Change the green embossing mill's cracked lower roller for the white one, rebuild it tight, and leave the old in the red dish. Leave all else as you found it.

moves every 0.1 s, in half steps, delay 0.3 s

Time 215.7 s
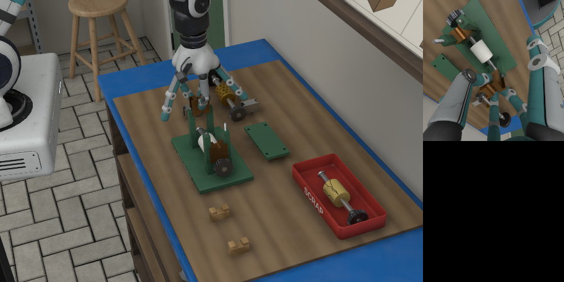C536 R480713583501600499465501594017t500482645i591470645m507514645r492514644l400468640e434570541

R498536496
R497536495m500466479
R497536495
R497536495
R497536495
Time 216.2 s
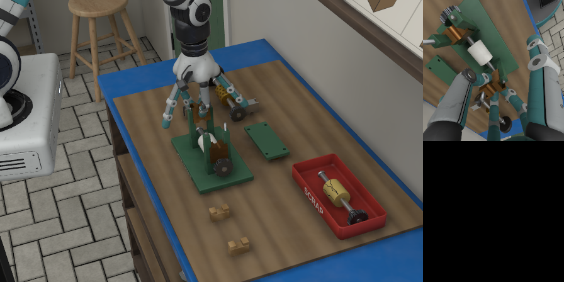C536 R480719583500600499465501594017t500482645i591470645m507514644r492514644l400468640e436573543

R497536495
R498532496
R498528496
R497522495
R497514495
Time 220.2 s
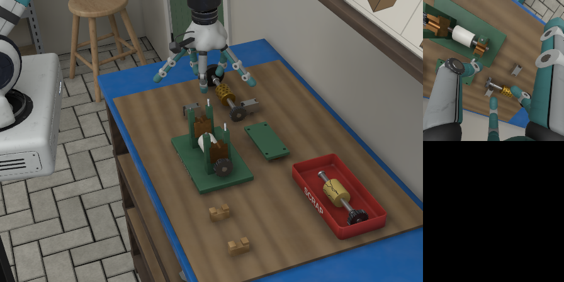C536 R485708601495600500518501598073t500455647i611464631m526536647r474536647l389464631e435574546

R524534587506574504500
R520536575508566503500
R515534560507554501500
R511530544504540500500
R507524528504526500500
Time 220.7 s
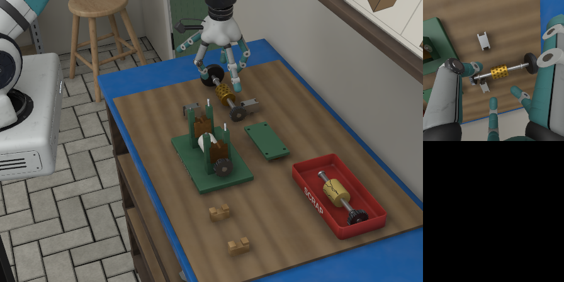C536 R493717627493599508580501559074t500455647i613463629m526536647r474536647l388464630e442592559

R505518513504514498500
R502508504
hold
hold
hold
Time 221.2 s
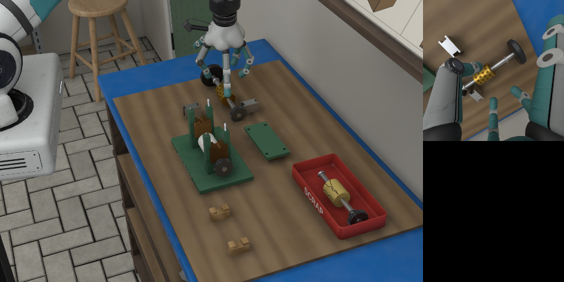C536 R495725637495599512594500535074t500455647i613463629m526536647r474536647l388464630e444603565

hold
R504494489
R508492480500502500500
R509496478
R506502481
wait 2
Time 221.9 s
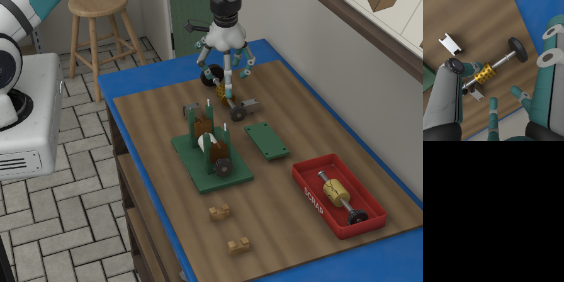C536 R496724635496599513594500535074t500455647i613463629m526536647r474536647l388464630e445602564

hold
hold
hold
R499510498
R499526498
R499540498
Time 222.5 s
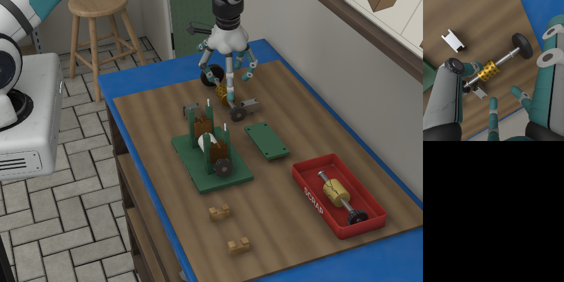C536 R497725633496599512594500534074t500455647i613463629m526536647r474536647l388464630e445602563

R499546498
R499542498
R498534496
R498526496
R499518498
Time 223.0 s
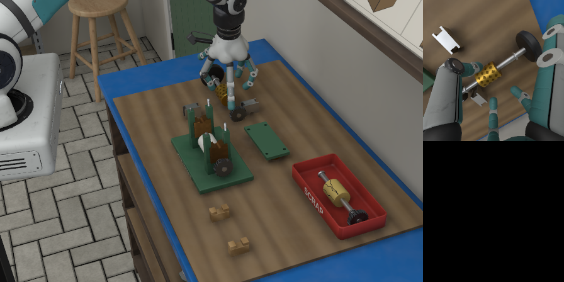C536 R497733633496599512594500534074t500455647i613463629m526536647r474536647l388464630e447607565

hold
hold
R498498496
Rt500502500m499498500r501498500l499499499
Rt500505500m497496500r503496500
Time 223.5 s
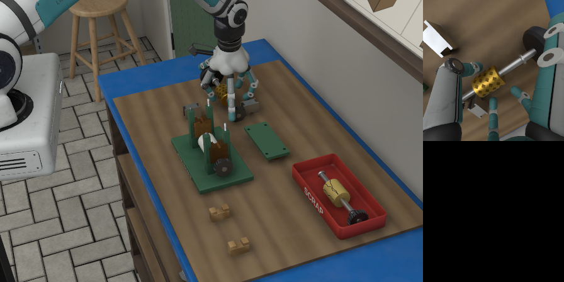C536 R497740633496599513594500534074t500455647i614463628m526536647r474536647l388464630e448612566

R497498499500500500500m497496500r503496500
Rt500505500m497496500r503496500l499500499
Rt500505500m497496500r503496500
Rt500505500m497496500r503496500
Rt500500499m497496500r503496500
Rt500499500m497496500r503496500
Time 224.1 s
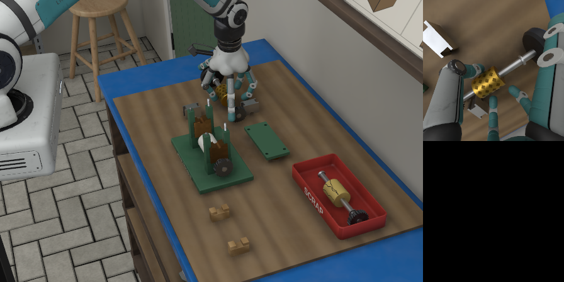C536 R497740633495599513594500534064t500460647i614463628m523532647r476532647l388463630e448612566

Rm497496500r503496500
Rm497496500r503496500
Rm497496500r503496500
Rm497496500r503496500
Rm497496500r503496500
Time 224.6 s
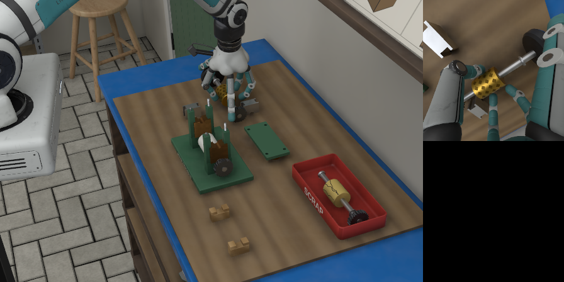C536 R497740633495599513594500534053t500461647i614463628m519526647r481526647l389464631e448612566

Rm497496500r503496500
Rm497496500r503496500
Rm497496500r503496500
Rm497495500r504495500
Rm497495500r504495500
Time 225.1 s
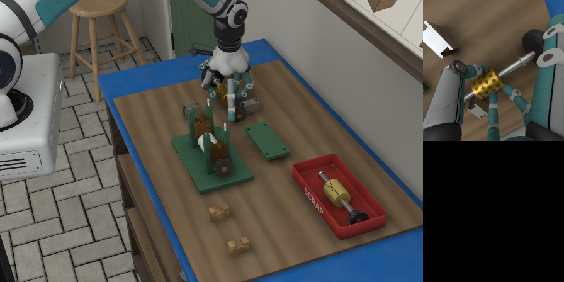C536 R497740633495599513594500534044t500461647i613463629m515521647r485521647l389464631e448612566

Rm497495500r504495500
Rt500501500m499499499r501498499
Rt500516494i497501502m492489492r508489492l500500499
Rt500530485i495502505m485480483r514480483l502501502
Rt500538478i494502505m482474477r518473476l505502505
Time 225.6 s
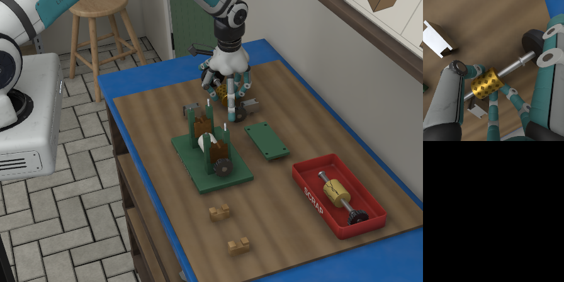C536 R497740633496599513594500534035t500461647i613463629m511515648r490515648l389464631e448612566

Ri494502505m485474479r515474478l507503506
Rm487474480l508503506
Ri494502505r514473479l507502505
Rt500535479
Rm488473479r513472478l506503505
hold
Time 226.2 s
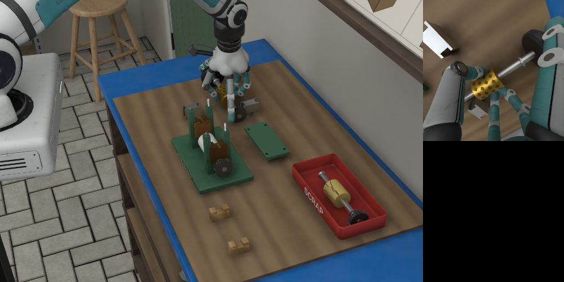C536 R497740633495599513594500534028t500465646i611464630m506514645r493514645l392464633e448612566

R499494498
hold
Rm488472479r512472478l506504505
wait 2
R496480497m489472479r511471478l504504504
R498464496
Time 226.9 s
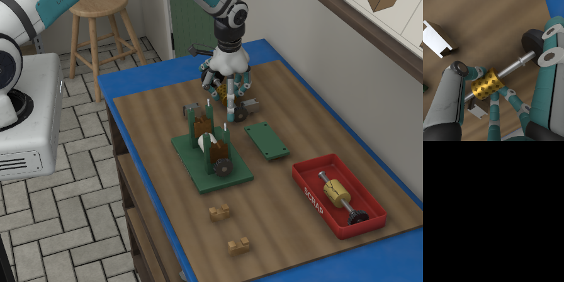C536 R497740633496599513594500534028t500466645i611463630m507514645r493514645l396464636e448612566

R499450494
R496440484
R494436470t500536478i494503505m490472480r510471479
R493434454
R490436436498500501500
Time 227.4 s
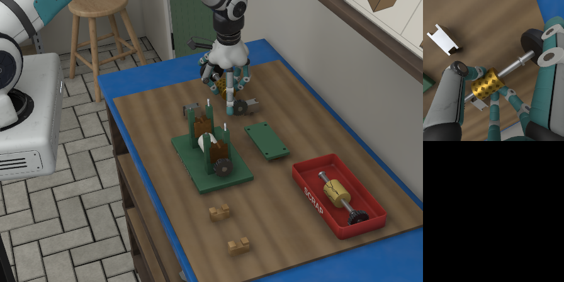C536 R497734632496599512594500534028t500466645i611463631m507514645r493514645l400465639e447608565

R487432421
R485434413
R484436412498500501500
R485440409t500536477m491471480r509470479
R484444407498500501500
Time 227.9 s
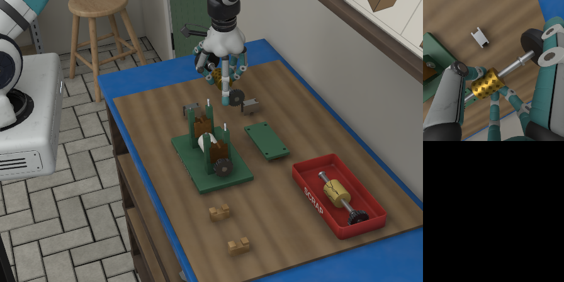C536 R495718617496599512594500534028t500466645i610463631m507514645r493515645l400464639e444590556

R484448405498500501500
R484452405498500501500
R486458411498500501500
R487468417498500501500m492471480r508470479
R488480428498500501500
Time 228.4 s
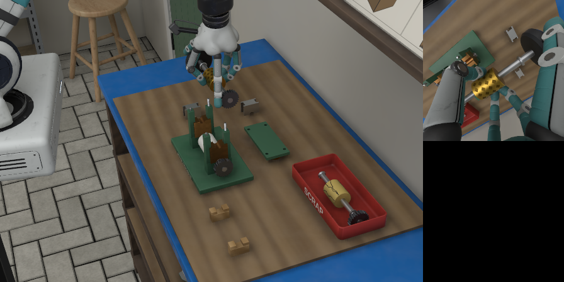C536 R491704592497599510594500534029t500466645i610464631m507514646r493515646l400465639e437572540

R489490438498500501500
R491502455
R494514470t500536477r507470479
R497518481
R497516490
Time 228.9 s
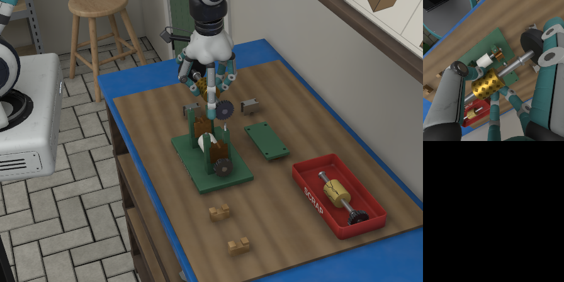C536 R488700573497600508594500535029t500466645i610464631m508514646r493515646l400465640e431563529

R498506496500502500500m493471480r506469479
hold
hold
hold
hold
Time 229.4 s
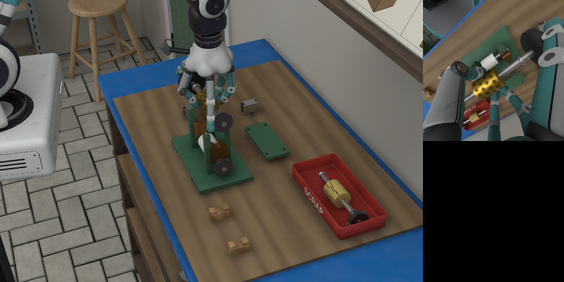C536 R488705570497600508594500534029t500466645i610464631m508514646r493515646l401465640e433564529

Rm494471481r505469480
R497494499
hold
R499494498
hold
R498494496
Rm495471481r504469480
R496496497
R496506502503502501500
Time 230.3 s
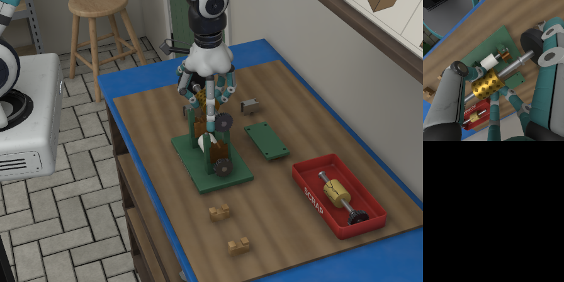C536 R488705570497600508594500534029t500466645i610464631m508514646r493515646l401465640e433564529

R496518504503504501500
R497534504501504502500
R498546501r503469481
R496550497
R496542497
R498530496
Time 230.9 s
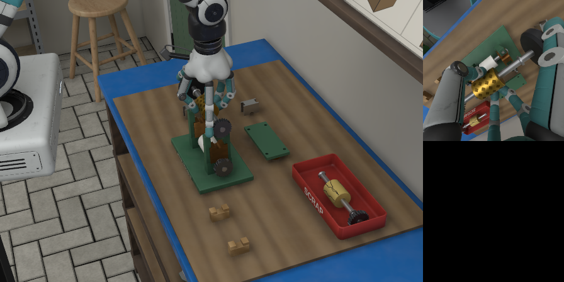C536 R487710571497600508595500532029t500466645i610464631m508514646r493515646l401465640e436567531

R498520496m496471482r502468481
R498512496
R499508498
R499506498
R499504498
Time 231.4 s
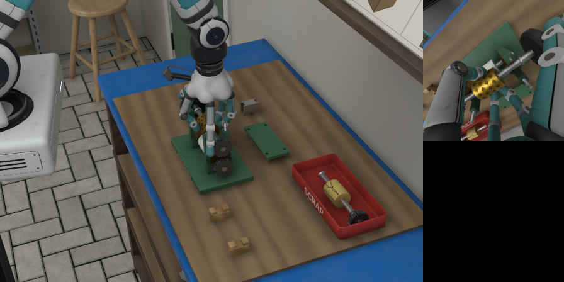C536 R487722571497600508595500532029t500466645i610464631m508514646r493515646l401465640e443573536

R497500499
R496498497
Rm497471482r501468481
hold
hold
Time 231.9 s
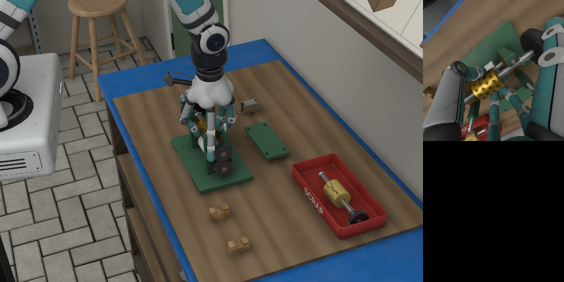C536 R487725571497600508595500532029t500466645i610464631m508514646r493515646l401465640e444575537

R499494498
hold
hold
Rm498470483r500468481
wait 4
R498498496500500500500t500527486i496502503m494479487r503476486l500502500
R496500497t500508497i499500501m499494497r501493497l500501500
R496502497t500499500i500500501m501500500r499500500l499500500
Rm501500500r499500500
Rt500499500i499501501m501500500r499500500l499500499
Rr498500500l501501501
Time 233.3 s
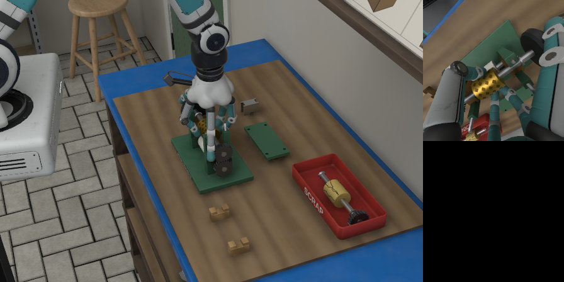C536 R487725571497600508595500532030t500466645i611463630m508515646r493515646l401465640e444575537

Rt500497500m503502500r497501500l500501500
Rt500492500m507507499r492506499l496501498
R499500498t500488501i500501500m513514499r486513499l495502497
Rt500488501m515517499r484517499l487500490
Rt500493501m510512501r489513501l488500491
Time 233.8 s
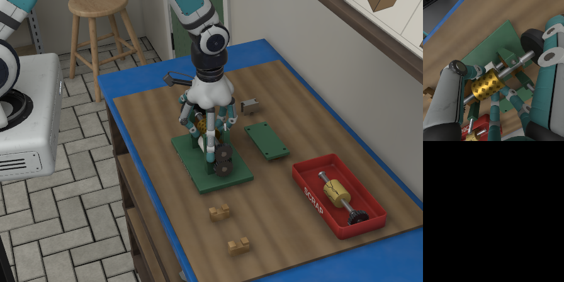C536 R487725571497600508595501531035t500463645i612463630m509517647r491518647l400464639e445576537

Rt500498500r495506501l488500491
Rt500501500i501500500l491500492
Rt500502500l494498494
Rt500502500i499501502l497498497
Rt500503500i498501502
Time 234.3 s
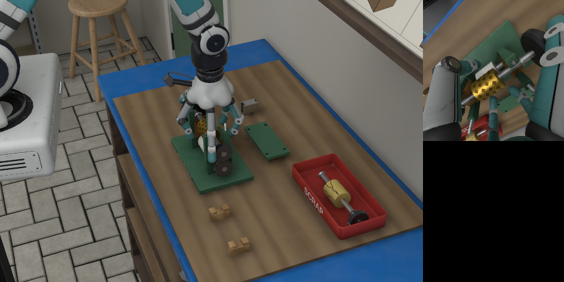C536 R487726571497600508595501531074t500450647i612463629m524534646r475534646l390465633e445576537

Rt500503500i500501501l499499499
Rt500503500
Rt500503500
Rt500503500i498500502l501500500
Rt500503500
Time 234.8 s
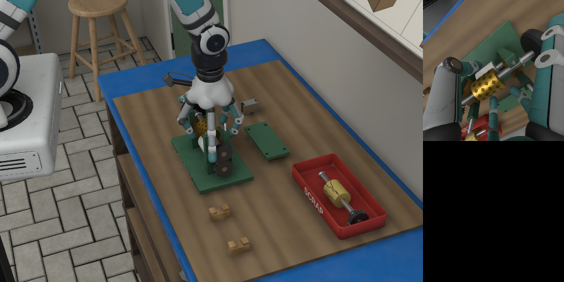C536 R487725571497600508595501532072t500453647i613463629m525534647r475534647l386464629e445576537

hold
Ri499500501
Rl500499500
R498494496l500500501
R498482496i500501500
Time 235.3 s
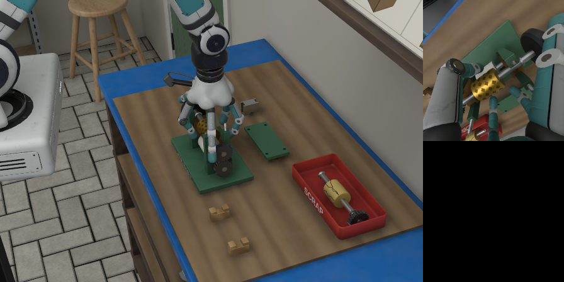C536 R487726571497600508595501532069t500457646i614463628m525534647r475534647l388464629e445576537

R499468498t500502500i499501501m499498500r501498500l500500501
R499452498t500505500m497495500r503495500
R499442498t500508500m495492500r505493500
R497440499t500510500i502499498m493491500r507492500
R496444502500498500500t500504499m497497499r503497499
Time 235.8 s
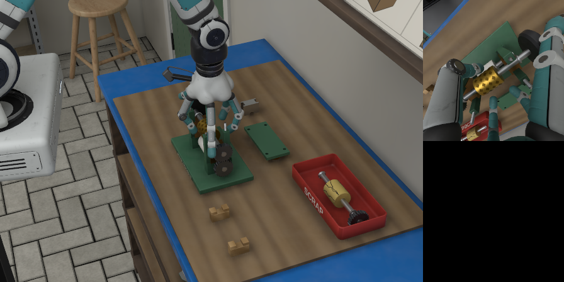C536 R487721571497600508595500532067t500459646i611464631m524533647r476533647l387464630e443574536

R494456510500488500500t500517493i500500499m491487494r509487494l501500501
R491468522499476498500t500502500i502499498m499498500r501498500l498499498
R486478543497458499500t500501502m499499501r501499501
R482486563497442499500t500503499i502499498m497496499r503496499l499500499
R475498580498426496500t500521488i498501501m488484490r512484490l503501503
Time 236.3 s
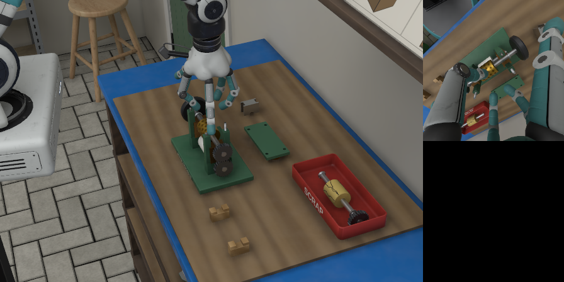C536 R486707572497600508593500537036t500475643i610464632m516521644r484521644l389464631e435566531

R469510590498414496500t500503499i501500499m499498499r501498499l500500499
R469520594498408496500t500491505i504499496m505507504r495506504
R469530594498408496500i505498495
R470540591500412496500l496499496
R473546583502420495500i504499496l496499496
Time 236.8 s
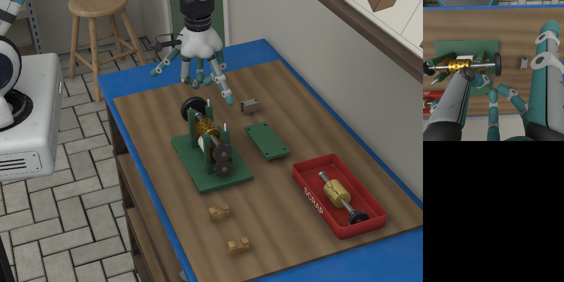C536 R480707593496600502551500586020t500483641i608465633m510514642r489514642l389464631e433569540

R476552568503434496500i503499497
R481556552501448497500r500501500
R487552536501464497500
R490546521504478498500i504499497
R495536507502490499500
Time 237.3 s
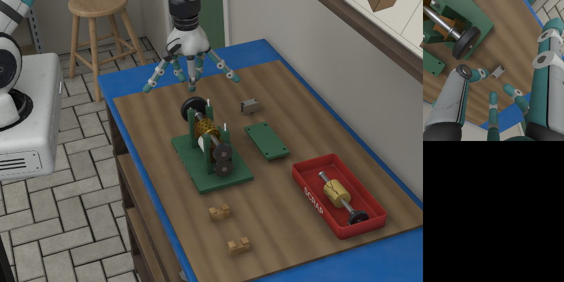C536 R474720615499600499480500598041t500472647i610464631m517523647r483522647l391465632e433581557

R498524501502496499500i502500498
R497512499
hold
hold
R499496498
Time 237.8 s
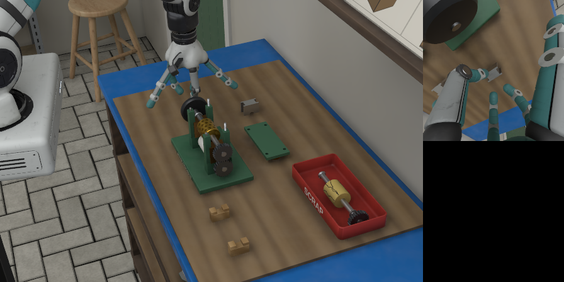C536 R472730620500600500465500594041t500472647i613464629m517523647r483523647l391465632e434590564

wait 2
R499500498
R499512498
R501526497
R501534497
R501534497
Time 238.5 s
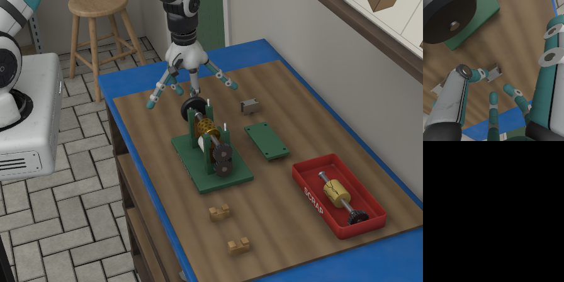C536 R472731620500600500465500594041t500472647i613464629m517523647r483523647l391465632e434590564

R498528496
R498518496
R497508499
hold
R499498498
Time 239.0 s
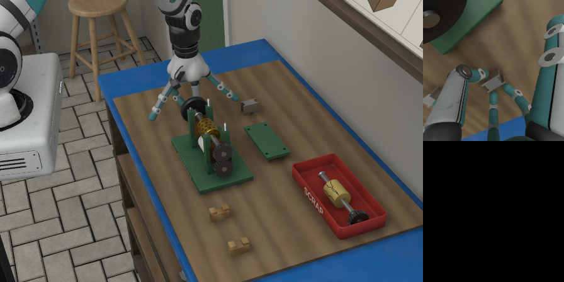C536 R473740619500600500465500594041t500472647i613464629m517523647r483523647l391465632e437596567

Rt500502500m499498500r501499500
Rt500505500m497496500r503496500
Rm497496500
Rt500505500m497496500r503496500
Rt500505500m497496500r503496500
Rt500505500m497496500r503496500
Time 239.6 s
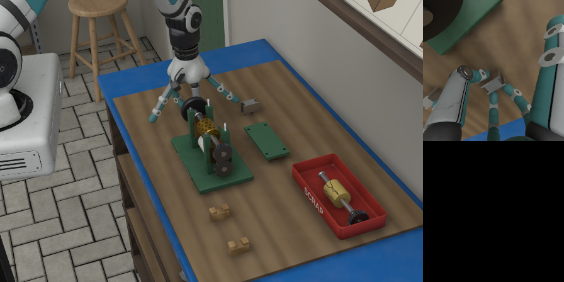C536 R473740620500600500465500594036t500475647i613464629m515521647r485521647l391465632e437597567

Rt500505500m496495500r503496500
Rt500500499m496495500r503495500
Rt500509495i499500501m495493495r505493496l497499497
Rt500526483i495501504m487481485r513481486l499500499
Rt500539468i494502505m481472473r519472473l502501502
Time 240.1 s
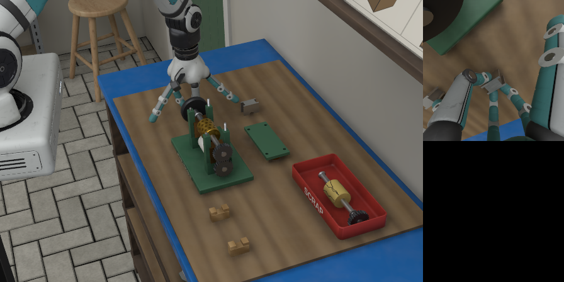C536 R473740620500600500465500594024t500480647i613464629m512516648r488517647l391465632e437597567

Rt500541463i494502505m482470471r519470471l505501504
Ri494502505m484469473r516470473l505501504
Rt500539465i494502505m485469473r515469473l505501504
Ri494502504l504502503
Ri494502504m486468473l503501502
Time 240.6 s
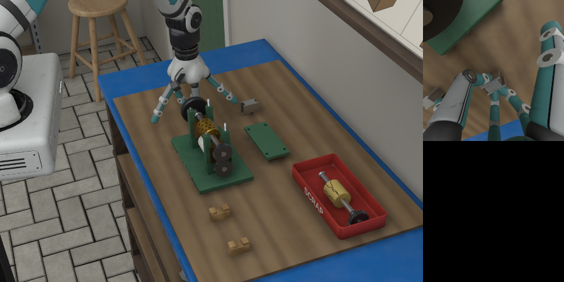C536 R473741620500600500465500594017t500483645i607465634m506515645r494515645l394466636e437597567

Ri493502504r514468473l502501502
R498494496i493502504l503501502
R498484496i493502504m487468473r513468473
R499468498t500539465i494502503m487467473l501500500
R498450496i495502503
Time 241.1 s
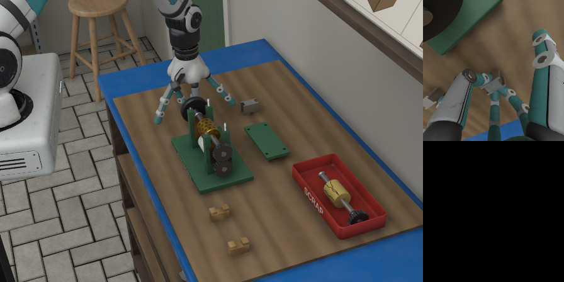C536 R473740620500600500465500594017t500483645i598468640m506514645r494514645l399467639e437597567

R500434491
R504420480m488467474r512467474
R507410470
R511410454
R513416442i499500500m490467474r511467474
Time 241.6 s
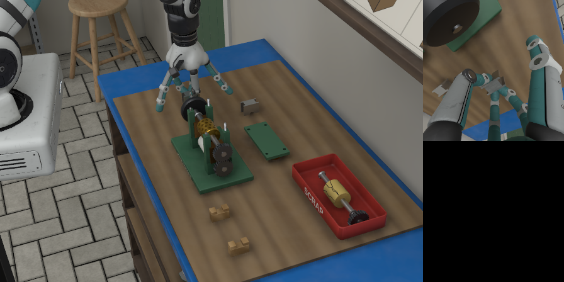C536 R473729618500600500465500594017t500483645i590471645m506514645r493514645l405469643e435590564

R516426429
R520436420
R522450410
R522460406m491467475r509467475
R525470402
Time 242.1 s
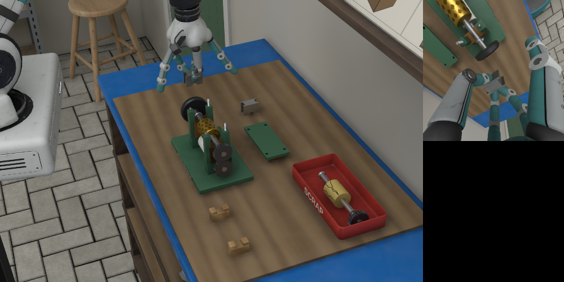C536 R477707604500600501465499594017t500482645i589471645m507514645r493514645l405469643e430573549

R526480400
R524490401t500539464m492466475r509467475
R522498406500500500500
R520504416
R517510427m493466476r507467475
